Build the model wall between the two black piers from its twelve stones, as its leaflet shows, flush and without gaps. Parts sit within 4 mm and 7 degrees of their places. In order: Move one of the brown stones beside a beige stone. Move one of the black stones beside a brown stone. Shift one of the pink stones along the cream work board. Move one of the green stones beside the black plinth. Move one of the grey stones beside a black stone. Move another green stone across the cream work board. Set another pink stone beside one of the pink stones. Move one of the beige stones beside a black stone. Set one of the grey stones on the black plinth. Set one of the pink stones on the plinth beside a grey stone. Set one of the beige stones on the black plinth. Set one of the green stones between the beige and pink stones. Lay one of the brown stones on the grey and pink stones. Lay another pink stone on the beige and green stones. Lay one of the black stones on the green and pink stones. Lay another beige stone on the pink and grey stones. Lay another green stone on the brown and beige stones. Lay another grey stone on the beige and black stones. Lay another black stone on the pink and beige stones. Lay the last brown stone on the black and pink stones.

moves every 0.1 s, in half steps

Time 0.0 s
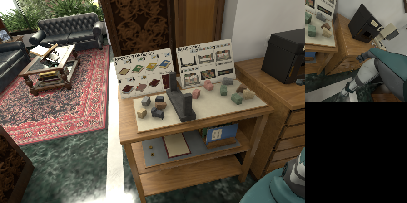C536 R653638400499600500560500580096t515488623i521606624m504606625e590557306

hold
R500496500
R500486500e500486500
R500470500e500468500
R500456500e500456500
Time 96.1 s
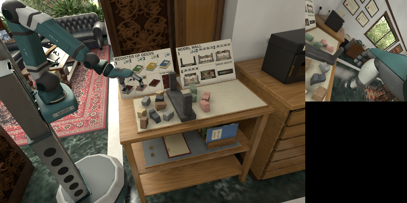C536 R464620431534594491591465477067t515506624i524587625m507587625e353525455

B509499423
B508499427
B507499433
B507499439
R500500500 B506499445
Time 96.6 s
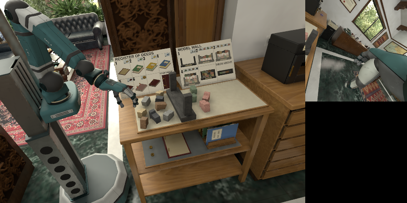C536 R459620400530594483582465454067t515506624i524587625m507587625e358525452

B505499452
B504499459
B503499467
B502499476
R499500502 B502499484
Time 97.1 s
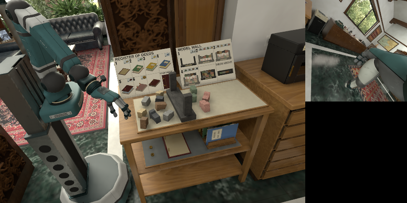C536 R454620385528594479575465444067t515506624i524587625m507587625e360525450

R500500503
hold
hold
hold
hold
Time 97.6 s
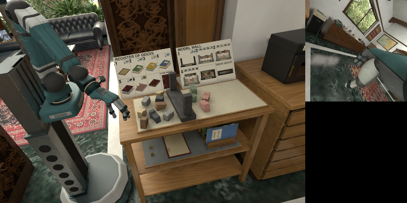C536 R453620384528594479574465443067t515506624i524587625m507587625e361525450

B501500500
B507500500
B516500501
B521500503
B515500507
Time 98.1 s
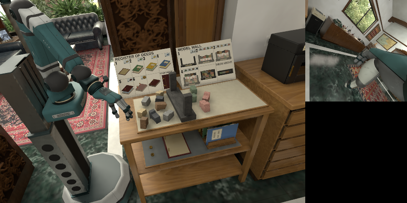C536 R458620384527594479574465442067t515506624i524587625m507587625e366525451

hold
hold
hold
hold
hold
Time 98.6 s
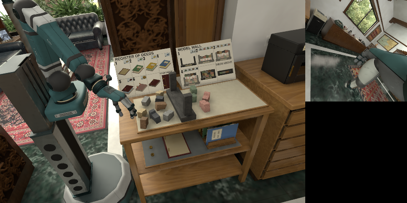C536 R460620386528594479575465443067t515506624i524587625m507587625e367525452

hold
hold
hold
R523522533503494495500
R546546567505490486500
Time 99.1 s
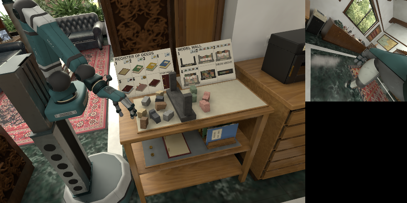C536 R461621388529594480575465444067t515506624i524587625m507587625e368525451

R559562586505488469500
R562566593502488452500
R561568597503486441500
R561568597507484441500
R562568596523484465500
